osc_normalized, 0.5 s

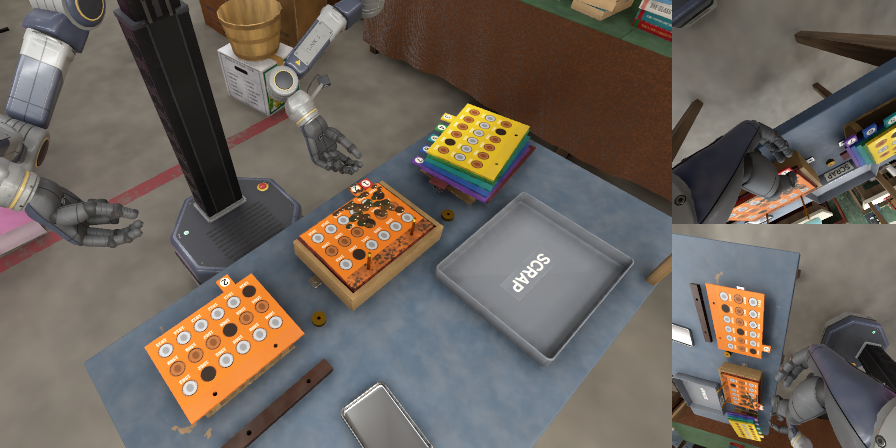R 536 -353 213, 49 85 -20, -10 -18 -98, 19, tips 15 30 124, 24 64 125, 6 64 125, -10 40 66, -22 40 59. L 555 120 61, 99 16 -5, 5 0 100, 20, tips 15 -29 124, 24 -64 125, 6 -64 125, -10 -40 66, -22 -39 59. Base. Camera 1068 -374 727, -48 40 -79, 66 75 -2

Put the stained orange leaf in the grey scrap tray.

[0.000, -0.002, -0.001, 0.000, 0.000, 0.000, 0.60, 0.000, 0.000, 0.000, 0.000, 0.000, 0.000, 0.000, 0.000, 0.000, 0.000, 0.000, 0.000, 0.000, 0.000, 0.000, 0.226, -0.334, -0.051, -0.011, 0.081, -0.099, 0.58, 0.000, 0.000, 0.000, 0.000, 0.000, 0.000, 0.000, 0.000, 0.000, 0.000, 0.000, 0.000, 0.000, 0.000, 0.000, 0.000, 0.000, 0.000]
